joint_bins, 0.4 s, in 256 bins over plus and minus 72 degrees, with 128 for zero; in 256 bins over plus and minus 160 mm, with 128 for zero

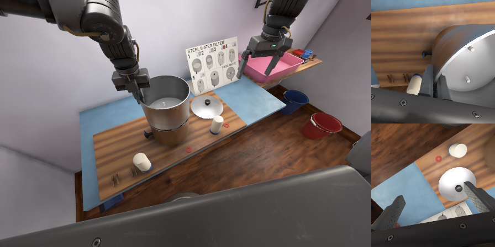R joints 141 37 -134 100 -75 36 143, 509 -356 335, 0 0 -100, 0 100 0, 110. L joints 125 10 -119 98 -63 31 -2, 520 96 260, 0 0 -100, 1 -100 0, 3. Torso joints 720. Base. Camera 123 -14 606, 58 -11 -81, -19 -98 0

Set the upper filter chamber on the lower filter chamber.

128 128 128 128 128 128 128 255 126 128 128 128 129 127 127 1 128 128 128 128
